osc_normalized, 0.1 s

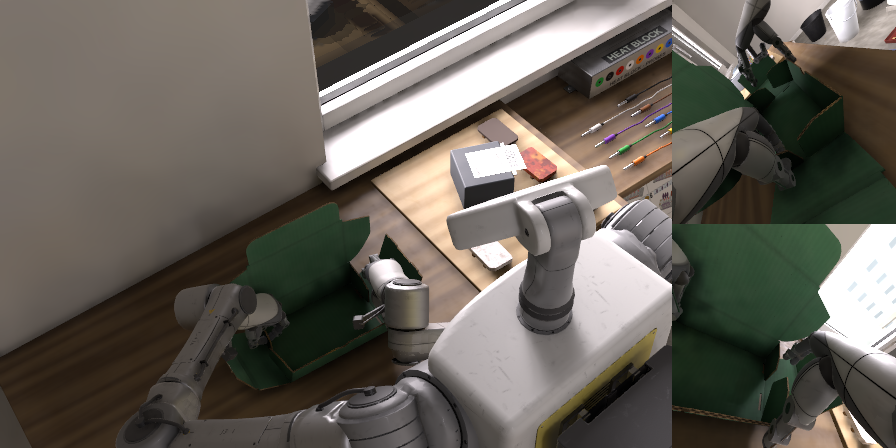R 518 -88 852, 20 -8 -98, 89 -41 21, 104, tips 9 -11 133, 26 112 135, 7 113 135, -11 44 71. L 617 119 812, 14 -2 -99, 13 99 0, 0, tips 19 -43 121, 20 -57 122, 7 -49 68, -12 -47 60. Base. Camera -392 584 2383, 55 -36 -75, -62 -78 -8

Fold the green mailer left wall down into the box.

[0.012, -0.002, -0.004, 0.000, 0.006, -0.002, -1.00, 0.000, 0.000, 0.000, 0.000, 0.000, 0.000, 0.000, 0.000, 0.000, 0.000, 0.000, 0.000, 0.000, 0.000, 0.000, 0.000, 0.000, 0.000, 1.00, 0.000, 0.000, 0.000, 0.000, 0.000, 0.000, 0.000, 0.000, 0.000, 0.000, 0.000, 0.000, 0.000, 0.000, 0.000]
